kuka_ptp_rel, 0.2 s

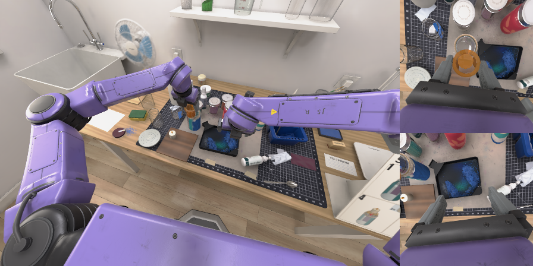R joints 133 26 62 119 72 78 68, 465 -49 195, 44 -2 -90, -3 -100 0, 94. L joints 99 45 90 103 52 99 19, 564 152 194, 34 -5 -94, -17 -99 -1, 58. Torso joints 666. Base. Head 12 53. Camera 122 15 611, 59 12 -80, 20 -98 0

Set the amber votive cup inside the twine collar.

R: PTP_REL {A1 0.03, A2 -0.02, A3 0.02, A4 0.04, A5 -0.01, A6 0.02, A7 0.05}
L: PTP_REL {A1 -1.20, A2 -2.58, A3 0.01, A4 -6.80, A5 2.45, A6 -3.45, A7 -7.17}
L: GRIP(47.2)
